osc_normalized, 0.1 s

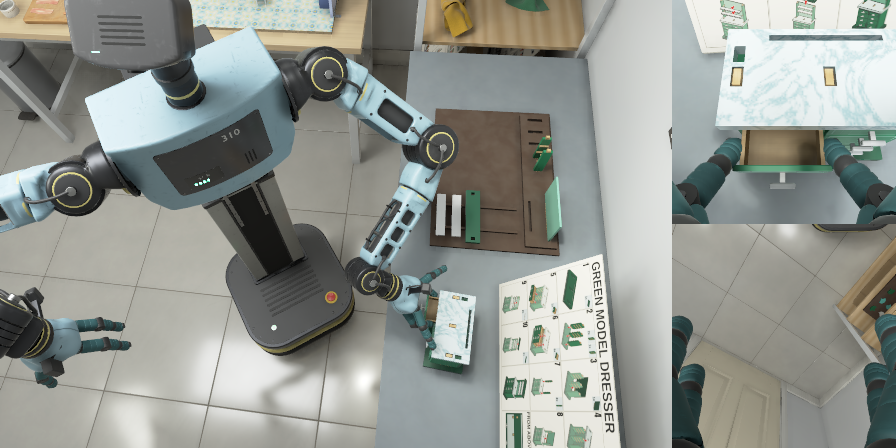R 315 -355 438, 0 0 -100, 0 100 0, 112, tips 19 -66 131, 19 66 131, -19 66 131, -19 -66 131. L 479 285 125, 49 58 -65, 76 -64 -1, 112, tips 18 92 115, 19 -92 115, -19 -36 132, -19 34 133. Base. Camera 674 15 1261, -40 13 -91, 46 88 -7

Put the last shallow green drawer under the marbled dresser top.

[0.000, 0.000, 0.000, 0.000, 0.000, 0.000, -1.00, 0.000, 0.000, 0.000, 0.000, 0.000, 0.000, 0.000, 0.000, 0.000, 0.000, 0.000, 0.000, 0.000, 0.000, 0.000, 0.000, 0.000, 0.000, -1.00, 0.000, 0.000, 0.000, 0.000, 0.000, 0.000, 0.000, 0.000, 0.000, 0.000, 0.000, 0.000, 0.000, 0.000, 0.000]
